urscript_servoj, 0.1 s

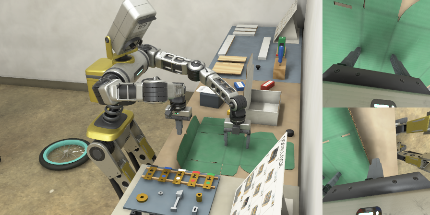R joints 108 27 -116 125 -87 67 4, 312 -74 87, 0 0 -100, -100 0 0, 0. L joints 83 -8 -108 33 -79 75 -48, 561 -10 15, 0 0 -100, 100 0 0, 86. Torso joints 378. Base. Camera 762 -1520 989, -31 84 -46, 95 31 -6
servoj([1.8815, 0.4660, -2.0193, 2.1888, -1.5098, 1.1657, 0.0779]) # right
rq_move(255) # right
servoj([1.4545, -0.1483, -1.8803, 0.5778, -1.3864, 1.3152, -0.8459]) # left
rq_move(55) # left
set_torso([0.378])
set_base([0.000, 0.000, 0.0000])

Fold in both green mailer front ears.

servoj([1.8963, 0.4866, -2.0215, 2.1903, -1.4977, 1.1846, 0.0502]) # right
servoj([1.4642, -0.1128, -1.8899, 0.6643, -1.3938, 1.3033, -0.7977]) # left
rq_move(51) # left
